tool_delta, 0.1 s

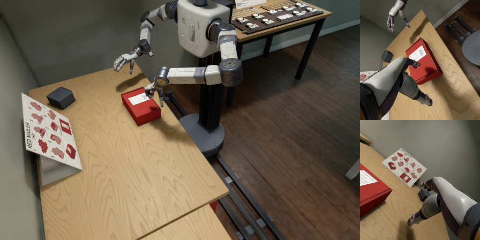R -375 879 1332, -41 80 -43, -55 -60 -59, 96, tips 15 -12 123, 21 104 125, 4 106 125, -13 103 122, -28 104 102. L -144 871 1027, -3 99 -15, 60 -10 -79, 96, tips 15 12 123, 24 -106 124, 7 -107 125, -10 -41 66, -21 -39 59. Base. Camera 1041, -1 71 71, 100 1 0

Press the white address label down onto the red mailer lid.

R486507501503500500500t500499501i500502500m500500500r500503500l500501500 L497553485500500500500t500500500i500499500m500500500r500500499l500500500
